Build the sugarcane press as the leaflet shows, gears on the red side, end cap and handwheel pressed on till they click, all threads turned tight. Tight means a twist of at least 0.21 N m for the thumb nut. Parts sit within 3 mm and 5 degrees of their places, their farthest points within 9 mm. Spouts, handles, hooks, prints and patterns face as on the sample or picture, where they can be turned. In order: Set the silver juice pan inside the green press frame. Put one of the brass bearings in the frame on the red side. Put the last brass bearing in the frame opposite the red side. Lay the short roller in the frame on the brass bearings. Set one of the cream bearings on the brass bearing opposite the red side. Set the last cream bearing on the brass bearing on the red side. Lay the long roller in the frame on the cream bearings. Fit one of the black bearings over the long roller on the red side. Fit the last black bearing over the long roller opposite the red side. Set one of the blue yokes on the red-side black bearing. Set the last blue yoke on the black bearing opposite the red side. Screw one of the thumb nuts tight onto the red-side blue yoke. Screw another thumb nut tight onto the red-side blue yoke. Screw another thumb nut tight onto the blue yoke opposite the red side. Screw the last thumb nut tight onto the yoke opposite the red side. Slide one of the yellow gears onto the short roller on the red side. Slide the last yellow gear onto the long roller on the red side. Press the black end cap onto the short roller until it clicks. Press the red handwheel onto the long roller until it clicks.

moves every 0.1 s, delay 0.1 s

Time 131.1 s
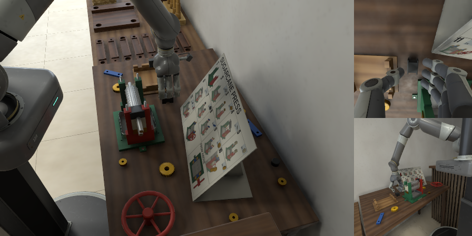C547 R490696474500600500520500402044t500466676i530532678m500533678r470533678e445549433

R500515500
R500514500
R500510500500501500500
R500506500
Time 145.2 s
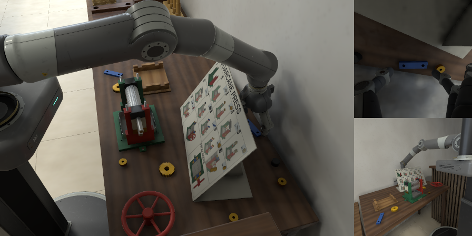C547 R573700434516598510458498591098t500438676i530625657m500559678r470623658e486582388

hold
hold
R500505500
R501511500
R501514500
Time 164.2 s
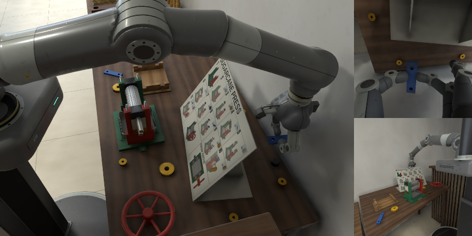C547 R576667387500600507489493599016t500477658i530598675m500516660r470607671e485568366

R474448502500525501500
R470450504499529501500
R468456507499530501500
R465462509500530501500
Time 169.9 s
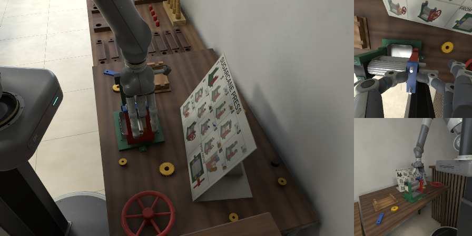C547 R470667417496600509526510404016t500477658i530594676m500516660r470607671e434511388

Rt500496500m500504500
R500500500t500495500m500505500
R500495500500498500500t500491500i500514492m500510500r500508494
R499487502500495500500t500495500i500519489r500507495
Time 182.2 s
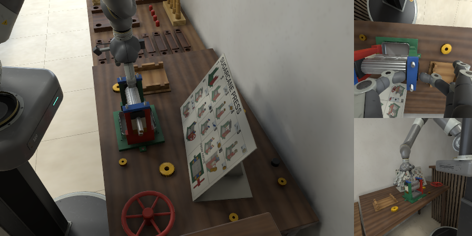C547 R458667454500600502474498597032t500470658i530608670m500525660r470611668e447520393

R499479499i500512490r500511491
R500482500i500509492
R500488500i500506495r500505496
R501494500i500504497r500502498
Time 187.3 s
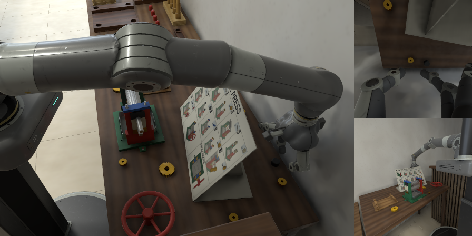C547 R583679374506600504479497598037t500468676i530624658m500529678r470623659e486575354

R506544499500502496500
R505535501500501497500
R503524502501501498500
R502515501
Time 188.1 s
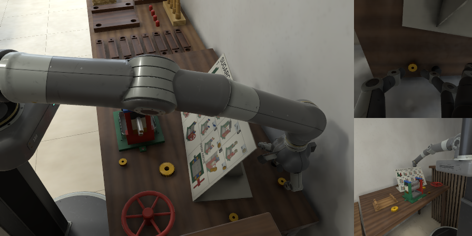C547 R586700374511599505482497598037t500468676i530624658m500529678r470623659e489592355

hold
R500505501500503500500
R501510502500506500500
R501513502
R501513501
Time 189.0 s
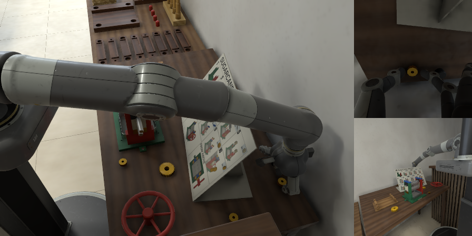C547 R587706374511599504487497599037t500468676i530624658m500529678r470623659e489598358

R501501500
hold
hold
R500500499500501500500t500504500m500496500r500502498
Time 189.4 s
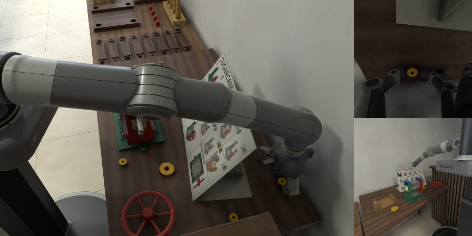C547 R587707374512599504487497599037t500468676i530624658m500529678r470623659e489599358

hold
Rt500504500
Rt500504500m500496500
Rt500504500
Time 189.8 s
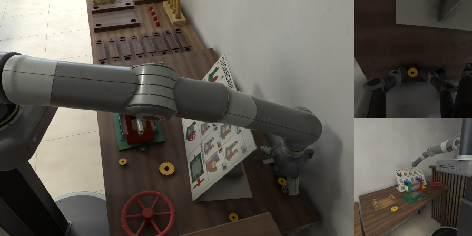C547 R587707374512599504488497599030t500472676i530624658m500526678r470622660e489599358

Rt500504500m500496500
Rt500504500m500496500
Rt500504499i500501499m500493498r500502498
Rt500515495i500498502m500477491r500499500
Rt500525489i500494505m500463481r500496503
R499499501t500528487i500491507m500460479r500493505
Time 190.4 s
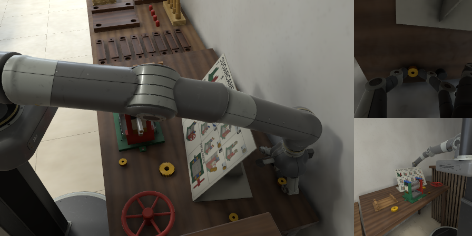C547 R587707374512599504488497599024t500475676i530623658m500522678r470621660e489599358

R499496500t500529487i500490507m500460479r500494504
R500488499i500493505m500460479r500496503
R499479499500499500500t500527488
R497472500i500501499r500501499
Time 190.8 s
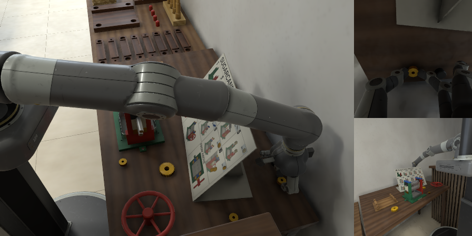C547 R587705374512599504488497599020t500477675i530607671m500521677r470607671e489596357

R497466501500499500500
R496460501500498500500e497468491
R495453501e494464490
R494453501500499501500e492466492
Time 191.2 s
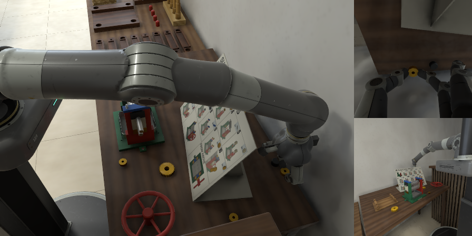C547 R585690375512599504486498599020t500477675i530603673m500521677r470604673e488583354

R494460502500499501500e492471496
R493463503500498501500
R491457504500498501500
R488449505500498500500
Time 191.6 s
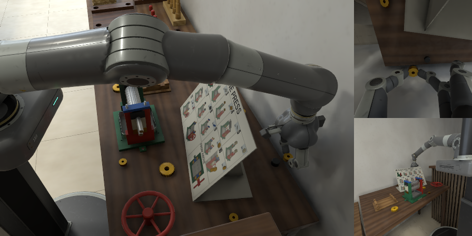C547 R583672375512599504484498599020t500477675i530603673m500521677r470603673e484569351

R484447507500498500500
R479449510500498501500
R475452513500498501500
R468458516500498501500
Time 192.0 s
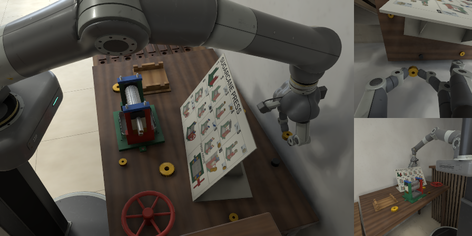C547 R576650379512599505480498598020t500477675i530603673m500521677r470603673e477551350

R462466519500498501500e473462496
R456476522500498501500
R452486523500498501500
R450494523501498501500
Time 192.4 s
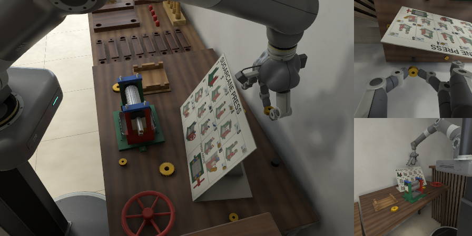C547 R560634387512599505477498597020t500477675i530603673m500521677r470603673e465533349

R449500522501498501500
R448505521500498501500
R448509520
R448511519500499501500
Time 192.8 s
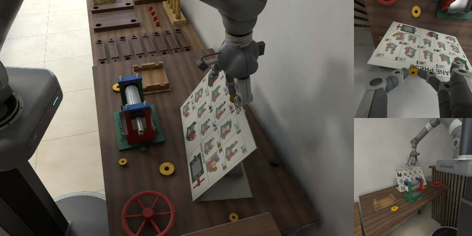C547 R540634395512599505475498597020t500477675i530603673m500521677r470603673e452521351

R449513518
R450515517
R449516517
R449516518
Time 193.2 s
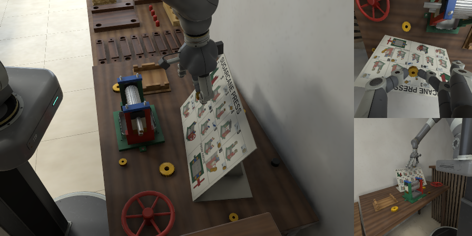C547 R515640405512599505474498596020t500477675i530603673m500521677r470603673e442513355

R449515518
R450515518
R450515517
R454515515
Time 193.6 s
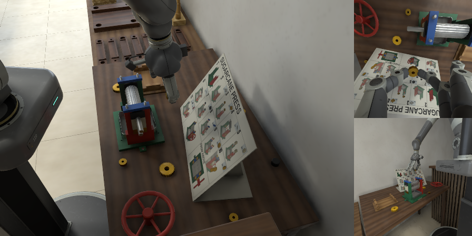C547 R492647413512599505474498597020t500477675i530603673m500521677r470603673e434508361

R463513513
R475511509
R485509505
R493507502
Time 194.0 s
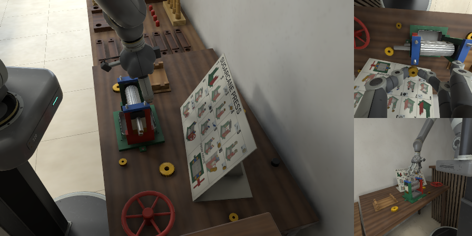C547 R477652418512599505474498596020t500477675i530603673m500521677r470603673e430506367

R497504501
hold
hold
hold
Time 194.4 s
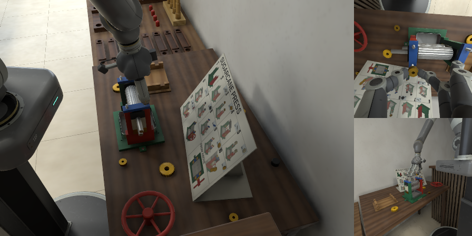C547 R474655419511599505474498596020t500477675i530603673m500521677r470603673e431507369

R501506499501500501500
R501511499501500502500
R501510499
R500506500
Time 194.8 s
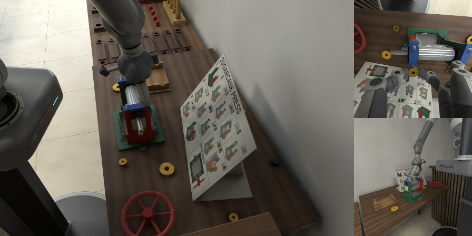C547 R474657419510599506474496596020t500478675i530603673m500521677r470603673e434508368

R500507500
R500508500
hold
hold
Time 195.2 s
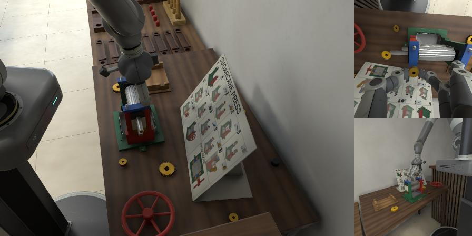C547 R474658419510599506474496596019t500479674i530603673m500521677r470603673e435508369

hold
R500504501
R500500501
R500497500
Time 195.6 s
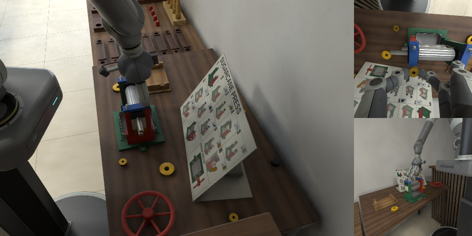C547 R474657419510599506474497596019t500479674i530603673m500521677r470603673e434508369

R500495500
R500494500e498499494
R500496500
R500498500
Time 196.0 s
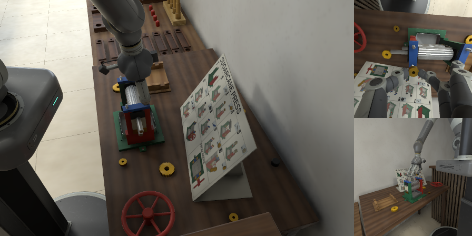C547 R474655419509599506474496596019t500478674i530603673m500521677r470603673e433508367

hold
hold
hold
R502505499501500502500
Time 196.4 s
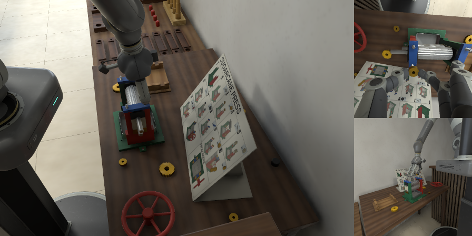C547 R474655419509599506474496596019t500478674i530603673m500521677r470603673e433508367

R503510499501500504500
R503509499
R501505500
R499505500
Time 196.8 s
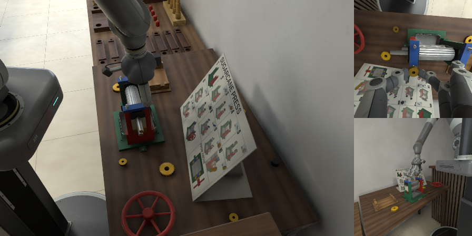C547 R475658419506600507474495596019t500478674i530603673m500521677r470603673e438510365

R500503500
hold
hold
hold
hold
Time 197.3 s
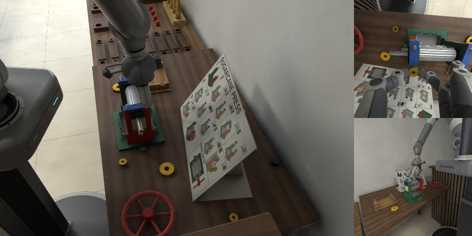C547 R475659419506600507474495596019t500478674i530603673m500521677r470603673e439510366

hold
hold
R499500501
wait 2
R500501501t500514495i500503498m500478491r500503498
Rt500501500i500501500m500499500r500501500
Rt500498500m500501500
R499501501499500501500t500497500m500502500
R499502501496500504500m500502500
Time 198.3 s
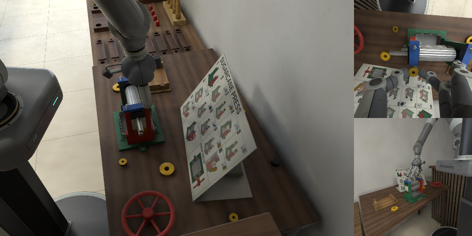C547 R475659419506600507474495596023t500477675i530603674m500523678r470603674e439510366

R497502502494500506500
R493501505495500504500i500501499r500501499
R487500507
R483499510i500501500r500501500
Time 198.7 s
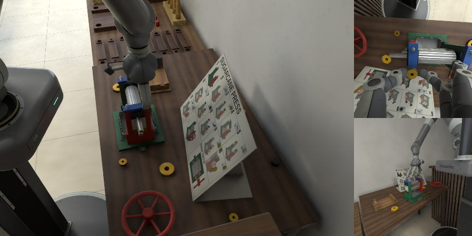C547 R474660420500600501474499597027t500474675i530603673m500524678r470603673e442513368

R483500509i500499501r500499501
R496500488t500506498
R510500466t500507498i500501500r500501500
R514500476t500503499i500508495m500501500r500508495
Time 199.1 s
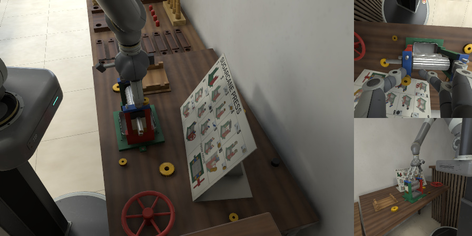C547 R468660420500600500474500597029t500472675i530604673m500524678r470604673e440511369

R512500501t500499501i500510493r500514490
R516500513
R523500510t500498501i500507495r500507495
R522500498i500507495m500496499r500505496
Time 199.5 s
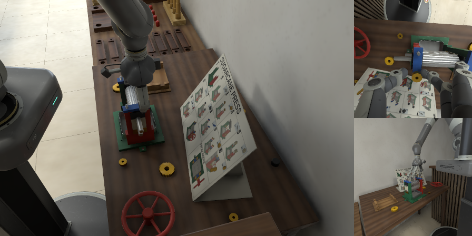C547 R472660416499600500474500596031t500475675i530609670m500529678r470611668e442512366

R517500495t500499500i500507495m500495499
R505500516m500493498
R494500537500500500500m500492498
R489500523i500504497m500498500r500504496
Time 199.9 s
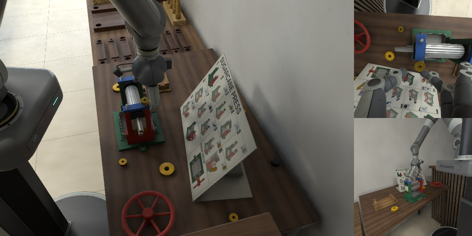C547 R480660419499600500474499597030t500473675i530616665m500527678r470616665e446515367

R488500496t500499501i500506495m500501501r500505496
R482499484m500503501
R473500489
R474500502r500504496
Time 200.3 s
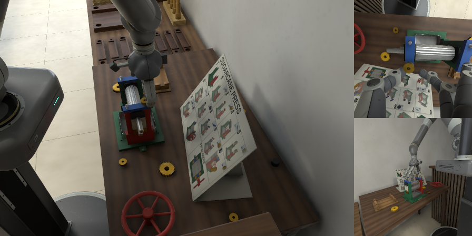C547 R476660422500600500474500596032t500469676i530621661m500525678r470618663e444514369

R481500507t500504499i500501499
R496500486t500506498
R510500465t500507498r500505496
R514500477t500503499i500501499r500505496
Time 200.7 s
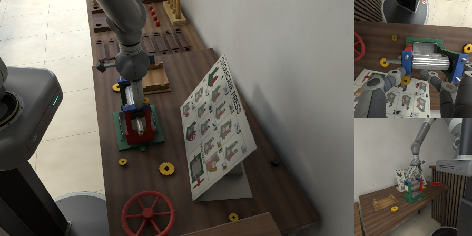C547 R468660420500600500474500597033t500470676i530622660m500526678r470617663e440511369

R511500502t500499500i500502498
R515501513r500504496
R521500509m500496499
R521500498r500502498
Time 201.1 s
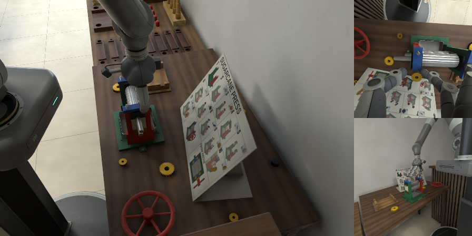C547 R474660417499600500474499596034t500472675i530623658m500529679r470622660e442512366

R517500495m500495499r500504496
R505500516m500493498
R494500537
R489500523m500498500r500503497
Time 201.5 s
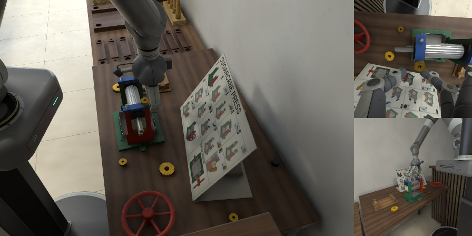C547 R480660417499600500474499597034t500472676i530624658m500529678r470620661e446515367

R489500496m500501501
R482499484t500501500m500502501
R475499488r500503497
R474500502t500503500
